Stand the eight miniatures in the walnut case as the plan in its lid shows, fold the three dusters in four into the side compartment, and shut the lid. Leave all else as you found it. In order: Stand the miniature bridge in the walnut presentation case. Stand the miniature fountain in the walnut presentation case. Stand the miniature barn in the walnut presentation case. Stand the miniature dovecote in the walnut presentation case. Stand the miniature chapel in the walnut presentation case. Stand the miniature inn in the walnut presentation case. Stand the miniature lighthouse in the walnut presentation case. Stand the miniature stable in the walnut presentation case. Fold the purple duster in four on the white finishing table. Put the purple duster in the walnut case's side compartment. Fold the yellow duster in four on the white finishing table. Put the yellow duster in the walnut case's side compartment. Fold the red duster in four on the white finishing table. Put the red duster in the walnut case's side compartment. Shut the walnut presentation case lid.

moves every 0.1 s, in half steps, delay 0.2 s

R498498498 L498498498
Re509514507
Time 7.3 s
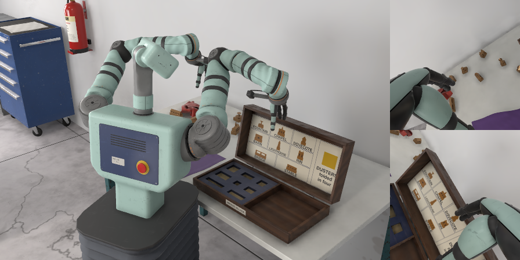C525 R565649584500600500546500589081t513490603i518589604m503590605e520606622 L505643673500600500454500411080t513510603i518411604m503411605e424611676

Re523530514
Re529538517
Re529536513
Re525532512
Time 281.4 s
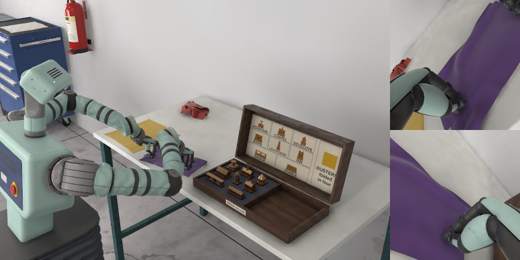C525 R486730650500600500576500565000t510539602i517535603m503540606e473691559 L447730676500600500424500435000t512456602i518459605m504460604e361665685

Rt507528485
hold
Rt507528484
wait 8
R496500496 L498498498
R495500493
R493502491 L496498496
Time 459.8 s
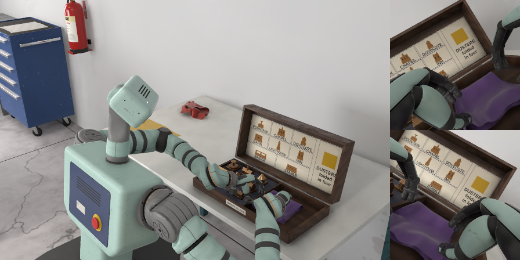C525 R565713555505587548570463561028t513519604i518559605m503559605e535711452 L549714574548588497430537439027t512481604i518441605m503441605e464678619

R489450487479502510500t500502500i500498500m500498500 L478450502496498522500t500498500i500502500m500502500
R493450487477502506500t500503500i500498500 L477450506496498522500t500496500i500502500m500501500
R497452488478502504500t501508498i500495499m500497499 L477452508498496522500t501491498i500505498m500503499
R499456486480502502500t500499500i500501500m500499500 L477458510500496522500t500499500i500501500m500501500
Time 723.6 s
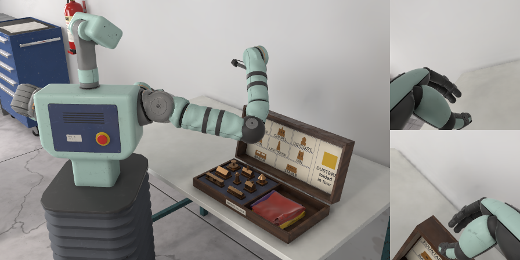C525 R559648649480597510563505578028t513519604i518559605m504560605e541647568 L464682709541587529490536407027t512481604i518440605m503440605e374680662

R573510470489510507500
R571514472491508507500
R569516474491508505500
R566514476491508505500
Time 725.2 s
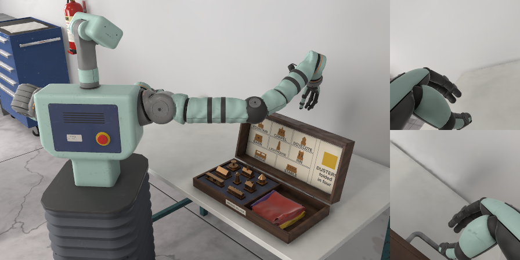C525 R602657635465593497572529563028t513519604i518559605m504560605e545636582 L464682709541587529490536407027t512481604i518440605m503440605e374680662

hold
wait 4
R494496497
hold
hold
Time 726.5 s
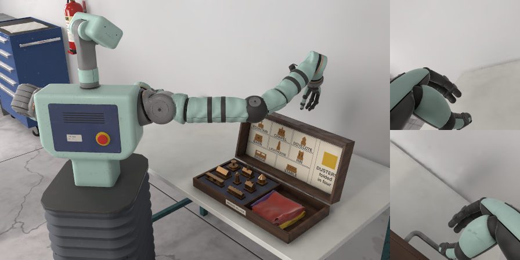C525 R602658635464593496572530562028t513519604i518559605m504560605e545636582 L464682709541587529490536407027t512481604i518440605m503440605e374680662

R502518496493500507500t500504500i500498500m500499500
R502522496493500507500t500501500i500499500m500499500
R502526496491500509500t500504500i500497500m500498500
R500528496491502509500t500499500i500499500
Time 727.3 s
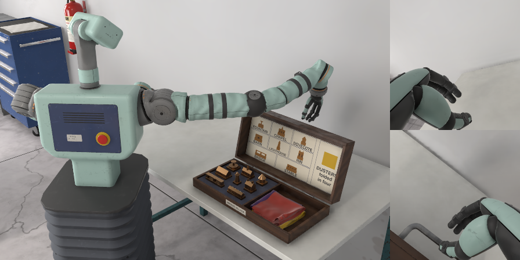C525 R603670634452587487567546558024t513521604i518557605m503558605e545635592 L464682709541587529490536407027t512481604i518440605m503440605e374680662

R487518493498500504500
R487516493498500502500
R486512495498500502500
R488508497
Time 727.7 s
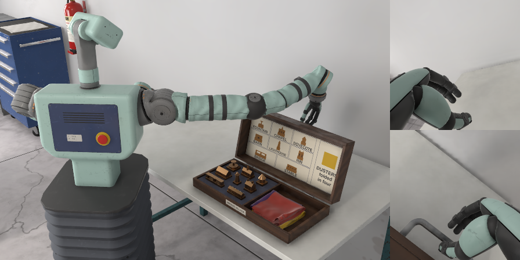C525 R601675633449585484566550556024t513521604i518557605m503558605e545638591 L464682709541587529490536407027t512481604i518440605m503440605e374680662

R490504497
R492502497500500502500
hold
R494498497
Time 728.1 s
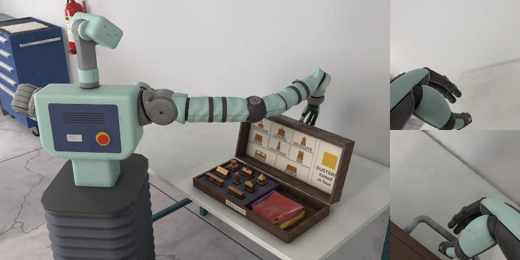C525 R600677633448584483565551556024t513521604i518557605m503558605e545639590 L464682709541587529490536407027t512481604i518440605m503440605e374680662

hold
hold
R494496495t500502500i500498500m500498500
Rt500504500m500499500
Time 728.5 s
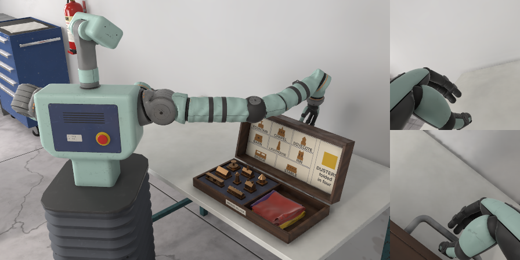C525 R599677633448584483565552556024t513521604i518557605m503558605e545639590 L464682709541587529490536407027t512481604i518440605m503440605e374680662

R495496493t501512497i500493498m500496499
R493494493t500503500i500497500m500496500
Rt500503500i500497500m500496500
Rt499495501i500499501m500496500
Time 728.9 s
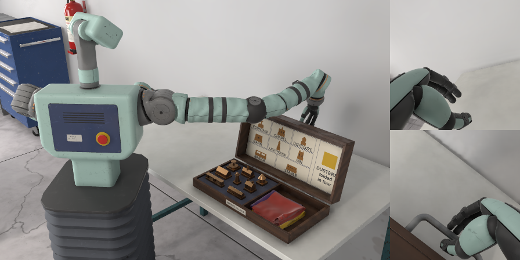C525 R599677632448584483565552556013t513528603i518552604m503554605e545639589 L464682709541587529490536407027t512481604i518440605m503440605e374680662

R494496495t500496501i500497501
Rt500505498i500497499
R496496498t500502500i500499500
Rt500504500i500495500m500496500
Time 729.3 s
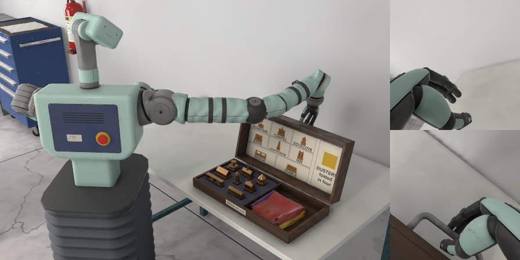C525 R599677632448584483565551556013t513525604i518550605m503550605e545639588 L464682709541587529490536407027t512481604i518440605m503440605e374680662

Ri500497501m500496501
Rt500503500i500495500
Rt500504500i500494499m500495500
Ri500497500m500495500
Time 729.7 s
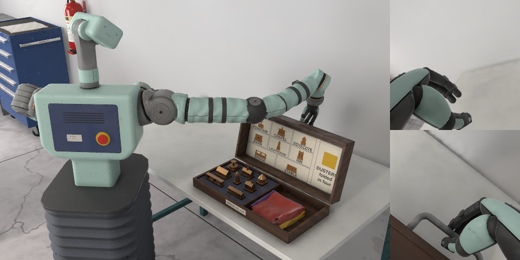C525 R599677632448584483565552556005t513529604i518547606m503547606e545639588 L464682709541587529490536407027t512481604i518440605m503440605e374680662

Rt500503499i499496499m500498499
Rt501512495i499490495m500497497
Rt503521490i498484492m501495496
Rt503524489i499483491m501494496
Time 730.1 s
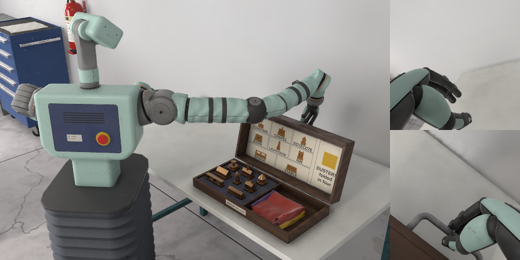C525 R599677632448584483565552556000t513531604i518545606m503543605e545639588 L464682709541587529490536407027t512481604i518440605m503440605e374680662

hold
Ri496484492m500496498
hold
Rt503521490
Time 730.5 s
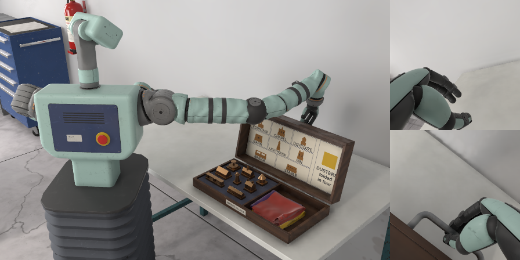C525 R598678631448584483565552556000t513534603i517544605m504541603e545640588 L464682709541587529490536407027t512481604i518440605m503440605e374680662

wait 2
R496490498500500498500
R492488497502500496500
R488484495t502521489i497482491
R487480491504500496500
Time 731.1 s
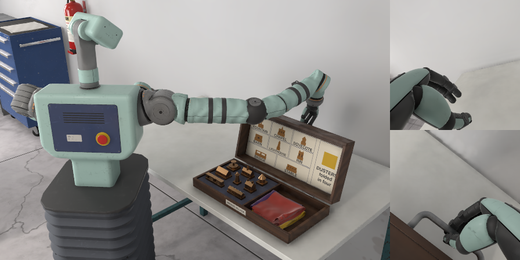C525 R598678631449584483565551556000t513534603i519544605m504541603e545640586 L464682709541587529490536407027t512481604i518440605m503440605e374680662

R481478488507500495500
R477474486507500493500
R475472484507498491500
R473472484509498491500
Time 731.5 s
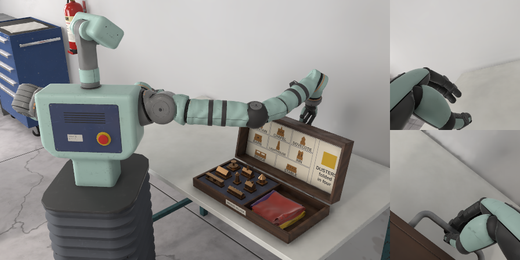C525 R596676630452586486567547557000t513535603i519545605m504541603e544641577 L464682709541587529490536407027t512481604i518440605m503440605e374680662

R472464481511500491500t503520490i497480490m500496498
R470464477511500489500
R466466475511498489500t503521490i497481491m500494497
R464466473511498489500
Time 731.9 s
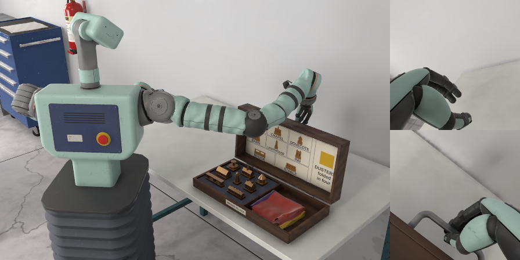C525 R591672625459591491571538560000t513535603i518545606m504542604e540645566 L464682709541587529490536407027t512481604i518440605m503440605e374680662

R464468473511500489500
R464468471511500489500
R462472471511498487500
R462474471511498487500
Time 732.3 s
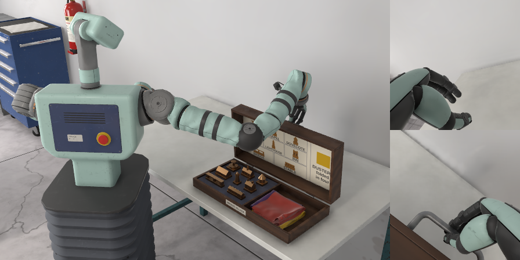C525 R585669620467594498574527562000t513535603i518545606m503541604e535651555 L464682709541587529490536407027t512481604i518440605m503440605e374680662

R461474468511500489500
R461478468513500489500
R463478469513500487500
R461480468511500487500
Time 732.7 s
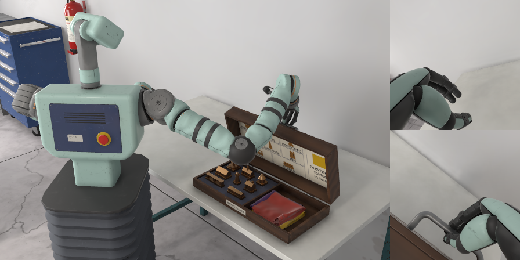C525 R578667613476597506576515564000t513534603i519545606m503541604e527659546 L464682709541587529490536407027t512481604i518440605m503440605e374680662

R461482468511498489500
R461484468511498489500
R461486468509500489500
R461488468509500489500e457548490
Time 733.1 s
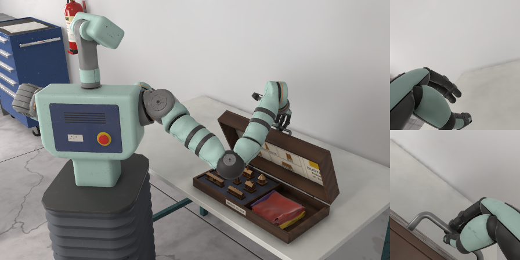C525 R571668607486598515576502565000t513534603i519545606m503541604e518667540 L464682709540587529490536407027t512481604i518440605m503440605e374680662

R462490471509498489500e456550496
R466490473509498491500e458540494
R468492473509500493500e461532492
R470492475507500493500e462528495
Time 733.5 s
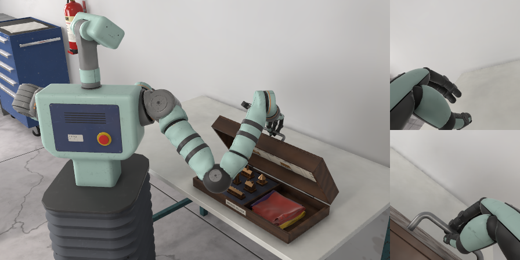C525 R564669602494597522576490564000t513534603i519545606m503541604e507678539 L464682709540587529490536407027t512481604i518440605m503440605e374680662

R472492477505498492500e466524497
R476492480505498492500e470522497
R478492482505498494500e474518498
R479490484504498496500e478516498
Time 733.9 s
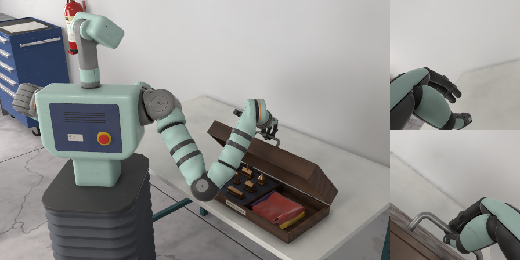C525 R559671598501596527575482563000t513534603i518545606m503541604e499685540 L464682709541587529490536407027t512481604i518440605m503440605e374680662

R481490486504500496500e482512498
R483488486e484508497
R485486489502498498500e490504495
R487486491e494504495
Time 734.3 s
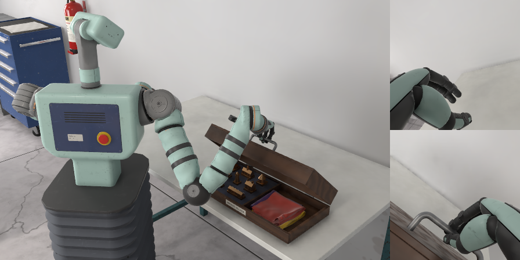C525 R557672596504595530574477563000t513534603i518545606m503541604e494688541 L464682709540587529490536407027t512481604i518440605m503440605e374680662

Re497500494
Re501496492
Re501496492
Re501496492
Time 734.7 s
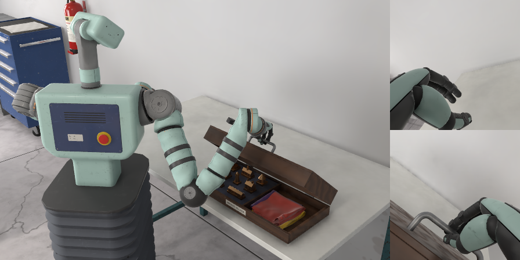C525 R556673595505595531574476563000t513534603i518545606m503541604e493689542 L464682709540587529490536407027t512481604i518440605m503440605e374680662

Re501496492
Re501496492
hold
Re510516521
Re519534552
Re529546579
Re544544590
R491484493500500498500e544564618
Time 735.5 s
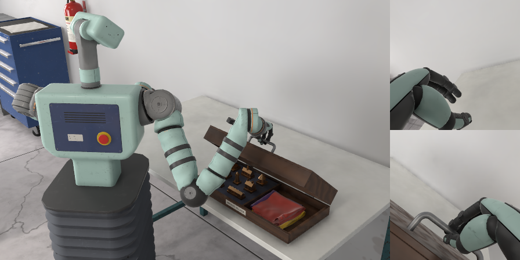C525 R556673595504595531574476563000t513534603i518545606m503541604e493690542 L464682709540587529490536407027t512481604i518440605m503440605e374680662

R492484495e519524552
R489486493e502506504
R487488489500498498500e494506497
R485490487502498498500e490510499
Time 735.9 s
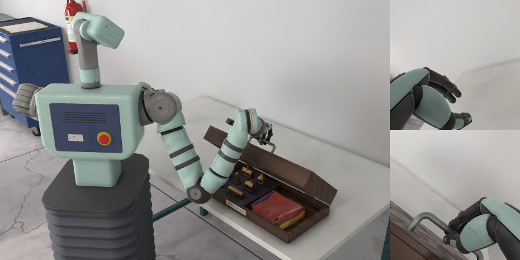C525 R556673595505595532574475562000t513534603i518545606m503541604e497698559 L464682709540587529490536407027t512481604i518440605m503440605e374680662

R483490486502498498500e486512501
R481492486502498496500e482514500
R479494484503498494500e478516504
R478496482505498494500e475518508
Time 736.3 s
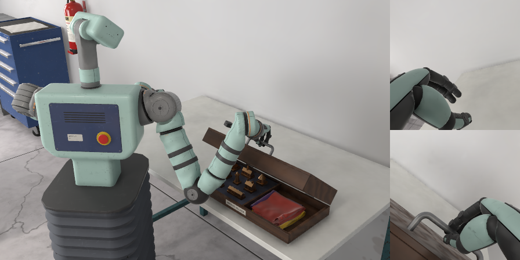C525 R554674593507594533573472562000t513534603i518545606m503541604e494700561 L464682709541587529490536407027t512481604i518440605m503440605e374680662

R476500480507498495500e471520511
R474502478507500493500e467522515
R472504477507500491500e464522519
R470508477507498491500e460522521
